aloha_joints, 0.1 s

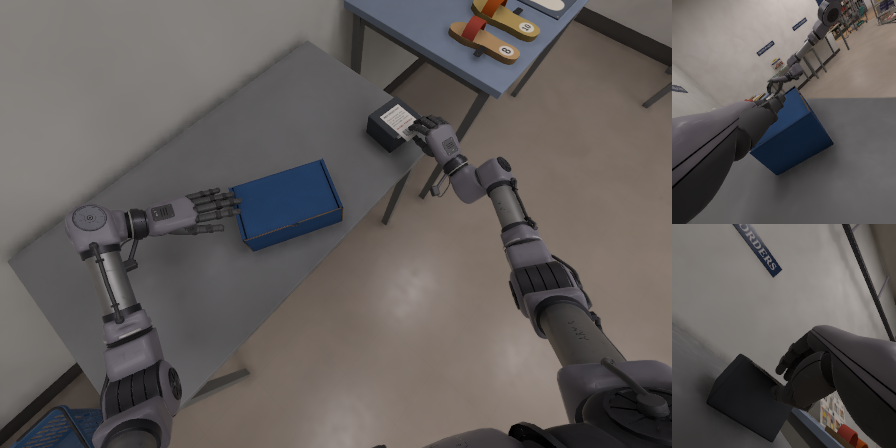R joints 20 31 55 148 -36 -124, 659 -404 80, 85 16 -49, 46 19 86, 15, tips 15 32 125, 22 62 125, 5 62 126, -12 62 122, -31 63 110. L joints 28 15 82 71 -97 -71, 545 198 95, 4 -34 -94, -11 93 -34, 30, tips 56 -104 74, 30 -143 97, 5 -154 102, -20 -142 101, -43 -118 90. Torso joints 471. Base. Camera 213 -17 758, 34 -11 -93, -31 -95 0
[0.488, 0.255, 1.428, 1.242, -1.693, -1.238, 0.31, 0.056, -0.104, 0.074, 0.030, -0.143, 0.097, 0.005, -0.154, 0.102, -0.020, -0.142, 0.101, -0.043, -0.118, 0.090, 0.344, 0.537, 0.962, 2.576, -0.633, -2.168, 0.16, 0.015, 0.032, 0.125, 0.022, 0.062, 0.125, 0.005, 0.062, 0.126, -0.012, 0.062, 0.122, -0.031, 0.063, 0.110, 0.471, 0.000, 0.000, 0.000]

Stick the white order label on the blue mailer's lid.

[0.488, 0.255, 1.428, 1.243, -1.693, -1.238, 0.32, 0.056, -0.104, 0.074, 0.031, -0.143, 0.097, 0.005, -0.153, 0.102, -0.020, -0.145, 0.098, -0.044, -0.120, 0.087, 0.345, 0.537, 0.960, 2.575, -0.633, -2.168, 0.15, 0.015, 0.032, 0.125, 0.022, 0.062, 0.125, 0.005, 0.062, 0.125, -0.012, 0.062, 0.122, -0.031, 0.064, 0.110, 0.471, 0.000, 0.000, 0.000]
